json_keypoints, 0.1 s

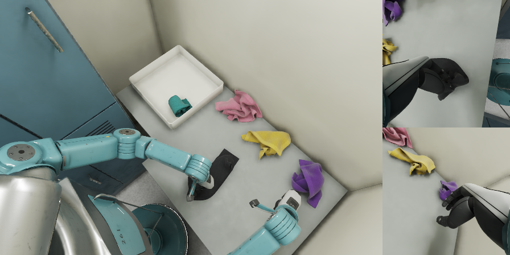R 582 -285 908, 0 0 -100, 100 -1 0, 29, tips 15 25 124, 21 69 125, 4 69 125. L 387 -26 862, -45 37 -82, -63 52 58, 1, tips 15 -36 126, 21 -52 126, 6 -52 125. Base. Camera 323 -181 1744, 23 37 -90, 76 -64 -7
{"right": {"points": [582.0, -285.3, 1028.0, 557.8, -284.9, 908.0, 606.5, -285.2, 908.1], "thumb": [15.0, 24.9, 124.1], "index": [20.8, 68.7, 125.2], "middle": [4.0, 68.6, 125.0]}, "left": {"points": [440.3, -70.2, 959.5, 380.1, -20.7, 867.7, 393.4, -31.6, 855.5], "thumb": [15.5, -36.2, 125.8], "index": [21.4, -52.3, 126.1], "middle": [5.5, -52.1, 125.0]}, "base": [0.0, 0.0, 0.000]}

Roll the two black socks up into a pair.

{"right": {"points": [582.0, -285.5, 1027.7, 557.5, -285.0, 907.7, 606.8, -285.3, 907.7], "thumb": [15.2, 25.1, 124.3], "index": [20.7, 68.8, 125.2], "middle": [4.4, 69.1, 124.9]}, "left": {"points": [454.6, -81.8, 949.5, 388.3, -27.4, 865.1, 400.0, -37.0, 852.0], "thumb": [19.1, -70.7, 110.6], "index": [18.9, -31.0, 116.1], "middle": [5.2, -42.4, 119.9]}, "base": [0.0, 0.1, 0.000]}
